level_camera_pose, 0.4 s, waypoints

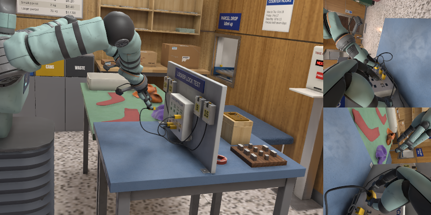R -17 333 1208, 53 85 0, -2 1 100, 2, tips 10 28 104, 21 48 106, 5 37 53. L -86 289 1325, 51 85 15, -29 0 96, 28, tips 13 -11 104, 13 -67 105, 5 -37 63. Base. Camera 1338, 2 27 96, 100 -8 0
R496583552553585500498501600002t500500500i500500500m500500500 L478572581551585515471500596028t500500500i500500500m500500500 B500500500

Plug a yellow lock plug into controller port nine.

R505585561550585515473500596000t507516494i496482491 L478572581551585515471501596028m500500499
